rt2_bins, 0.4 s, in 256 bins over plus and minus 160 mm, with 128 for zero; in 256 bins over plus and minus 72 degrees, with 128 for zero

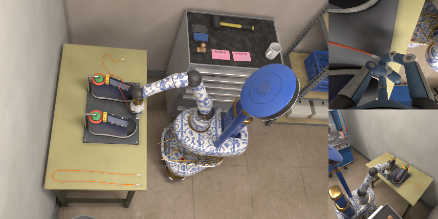R 497 20 30, -6 2 -100, -92 39 6, 12, tips 0 28 100, 7 -1 134, -7 1 134. Base. Camera 627 930 1962, -14 -44 -89, -99 -2 17

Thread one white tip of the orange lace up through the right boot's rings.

0 146 117 116 128 128 129 255 128 128 128 128 128 128 128 128 128 128 128 128
